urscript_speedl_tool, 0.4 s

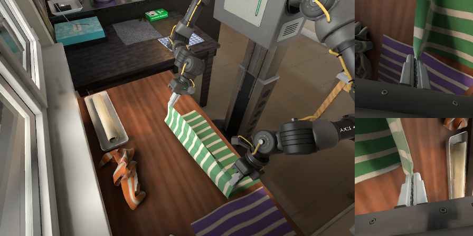R -36 674 673, -49 83 -27, -73 -56 -39, 2. L 192 675 282, -37 90 -20, 79 43 43, 3. Camera 1606, -1 76 65, 100 1 0

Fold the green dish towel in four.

speedl(in_tool([0.003, -0.104, -0.009, -0.18, -0.01, 0.00]), a=5) # right
rq_move(255) # right
speedl(in_tool([0.000, 0.104, 0.006, 0.27, 0.01, 0.02]), a=5) # left
rq_move(241) # left
